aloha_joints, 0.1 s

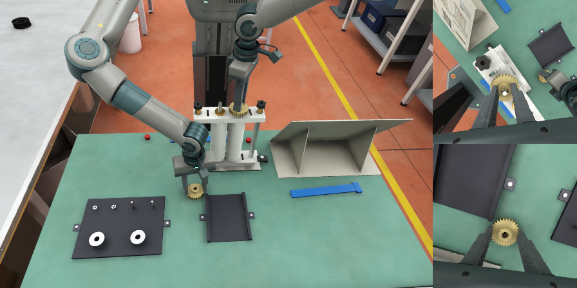R joints 70 24 -109 86 -108 62 60, 582 -119 788, -1 0 -100, 17 -98 0, 52. L joints 112 12 -124 123 -86 55 -14, 446 26 1049, 0 0 -100, 89 -46 0, 26. Torso joints 845. Base. Camera 1111 -111 1602, -67 7 -74, 7 100 4
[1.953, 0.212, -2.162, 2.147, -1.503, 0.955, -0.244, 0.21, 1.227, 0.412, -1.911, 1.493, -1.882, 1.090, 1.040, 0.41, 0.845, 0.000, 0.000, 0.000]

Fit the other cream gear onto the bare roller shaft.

[1.951, 0.212, -2.163, 2.145, -1.501, 0.954, -0.246, 0.00, 1.227, 0.412, -1.911, 1.493, -1.881, 1.090, 1.039, 0.10, 0.845, 0.000, 0.000, 0.000]
